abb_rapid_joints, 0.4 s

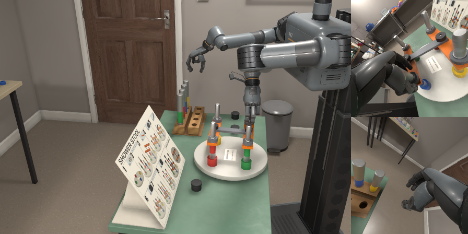R joints -32 64 18 124 37 -65 50, 430 -522 234, 0 -1 -100, 86 -51 0, 41, tips 17 19 123, 26 76 125, 6 76 125, -13 40 67. L joints 90 12 -98 119 92 -102 -156, 294 -40 175, -1 -1 -100, -19 -98 1, 46, tips 17 -16 124, 26 -78 125, 6 -79 124, -13 -40 66. Torso joints 712. Base. Camera 800 1314 916, -12 -88 -46, -99 15 -3
T_ROB_R: MoveAbsJ [-31.8,63.6,18.2,123.7,37.4,-64.7,50.5], vmax, fine, tool0;
T_ROB_R: g_MoveTo 41.2;
T_ROB_R: Set_thumb [16.8,18.7,123.3];
T_ROB_R: Set_index [26.2,76.4,125.0];
T_ROB_R: Set_middle [5.6,76.4,124.9];
T_ROB_R: Set_ring [-13.1,40.3,66.5];
T_ROB_L: MoveAbsJ [90.0,11.7,-97.8,118.7,91.7,-102.1,-155.7], vmax, fine, tool0;
T_ROB_L: g_MoveTo 46.2;
T_ROB_L: Set_thumb [16.8,-15.9,123.5];
T_ROB_L: Set_index [26.4,-78.3,125.0];
T_ROB_L: Set_middle [5.6,-78.8,124.3];
T_ROB_L: Set_ring [-13.1,-40.4,65.9];
Set_torso [712.3];
Set_base [0.0,0.0,0.0];

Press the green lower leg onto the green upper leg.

T_ROB_R: MoveAbsJ [-29.5,65.4,17.8,125.9,39.5,-66.6,49.8], vmax, fine, tool0;
T_ROB_R: g_MoveTo 43.5;
T_ROB_R: Set_thumb [16.9,16.5,123.3];
T_ROB_R: Set_index [26.2,77.1,124.9];
T_ROB_R: Set_middle [5.6,77.1,125.3];
T_ROB_R: Set_ring [-13.1,40.3,67.2];
T_ROB_L: MoveAbsJ [97.7,13.7,-95.3,121.6,99.1,-100.1,-155.9], vmax, fine, tool0;
T_ROB_L: g_MoveTo 48.7;
T_ROB_L: Set_thumb [16.8,-14.4,123.5];
T_ROB_L: Set_index [26.4,-79.0,125.0];
T_ROB_L: Set_middle [5.6,-79.6,124.2];
T_ROB_L: Set_ring [-13.4,-40.4,66.5];
Set_torso [713.1];
